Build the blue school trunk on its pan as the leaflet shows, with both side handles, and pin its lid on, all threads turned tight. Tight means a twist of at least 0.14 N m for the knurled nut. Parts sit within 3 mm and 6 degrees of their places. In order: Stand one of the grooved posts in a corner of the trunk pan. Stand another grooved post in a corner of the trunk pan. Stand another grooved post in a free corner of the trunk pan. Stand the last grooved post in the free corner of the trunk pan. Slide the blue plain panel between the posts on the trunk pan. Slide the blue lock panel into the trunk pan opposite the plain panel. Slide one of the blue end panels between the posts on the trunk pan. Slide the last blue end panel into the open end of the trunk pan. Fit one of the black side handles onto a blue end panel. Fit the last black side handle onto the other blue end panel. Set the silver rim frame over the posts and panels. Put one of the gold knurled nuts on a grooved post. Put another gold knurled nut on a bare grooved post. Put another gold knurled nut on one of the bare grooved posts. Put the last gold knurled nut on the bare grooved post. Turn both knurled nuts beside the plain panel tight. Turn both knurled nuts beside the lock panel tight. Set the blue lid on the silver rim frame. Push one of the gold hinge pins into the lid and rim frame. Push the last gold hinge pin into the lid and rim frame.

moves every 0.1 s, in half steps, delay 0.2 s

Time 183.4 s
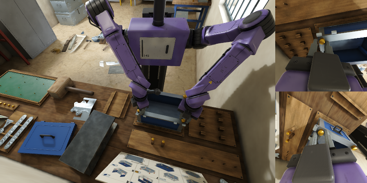C552 R500661344500600500458500591027e462550394 L557661329500600500418500557027e611563377

R489500505500356500500e421540482 L489498499500356500500e430460517
R490500501500356500500e424544484 L491500497500356500500e426464518
R487500500499364498500e433544485 L490500495500364500500e430470517
R491500499500402500500e453534489 L492500494500400500500
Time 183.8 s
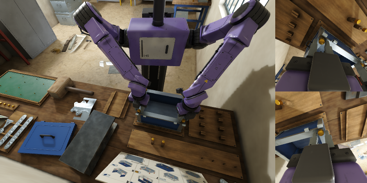C552 R498661345500600500404500527027e449556391 L555661330500600500403500474027e601557379

R496500499500452500473 L497498497500450500473
R502500501500522500500 L502500501500522500500
R509500501500580500500 L507500504500580500500
R511500501500618500500e558460513 L512500505500620500500e564526485
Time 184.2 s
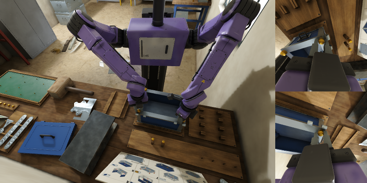C552 R496661345500600500403500477019e441561389 L553661329500600500428500430018e592553381

R512500498500636500500e568458517 L514500504500636500500e576534481
R511500496500642500500e572462518 L513500502500642500500e578542482
R511500495500644500500e577466518 L513500500500644500500
R510500493501646502500e579470518 L513500496500644500500
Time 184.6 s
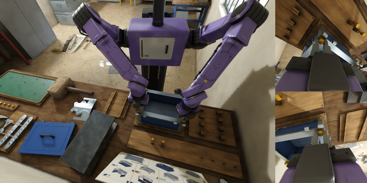C552 R498661345500600500407500537018e448556391 L555661330500600500401500484018e600556380

R508500491501638502500e576476516 L511500495500636500500
R506500492498600501500e556484512 L509500495500600500500
R503500495498556501500
hold
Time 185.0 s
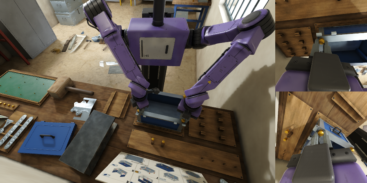C552 R499661344500600501460499592018e460551394 L556661329500600500419500558018e611563377

hold
L502500499500502500500
hold
hold
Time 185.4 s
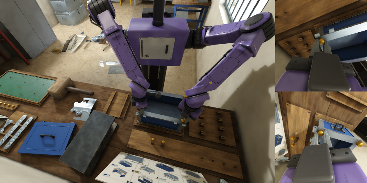C552 R499661343500600500475500597018e464550395 L557661329500600500429500570018e614566376

hold
R501500504500456500510 L499500502500456500510
R498500507500412500509 L495500504500410500509
R497500509500376500500e433522485 L489500505500374500500
R490500509500362500500e421528482 L487498504500360500500
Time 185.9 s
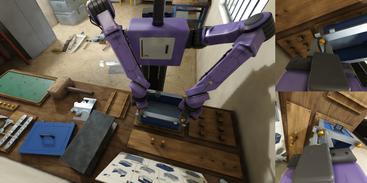C552 R499661344500600500465500594028e463550395 L557661329500600500423500564028e613566376

R488500508499358498500e419534481 L486498502500358500500
R489500504500358500500e421538482 L487498500500356500500
R490500501500358500500e426544483 L491500497500356500500
R489500499500364500500e433546485 L492500494500364500500
